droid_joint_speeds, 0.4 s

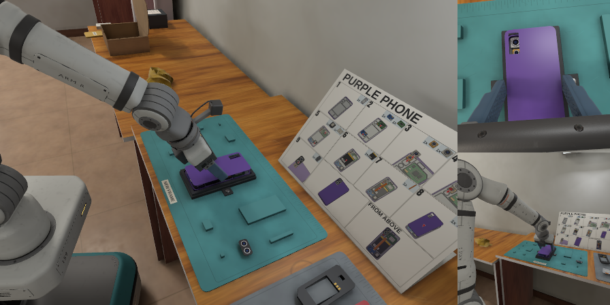R joints 0 2 120 25 28 -40, 560 48 45, 51 20 -84, 37 -93 0, 69. Torso joints 280. Base. Camera 529 -441 513, 9 75 -66, 100 -7 6

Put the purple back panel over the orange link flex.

[0.00, 0.03, 0.04, 0.05, -0.06, -0.06, 0.38, 0.000, 0.000, 0.000, 0.000]
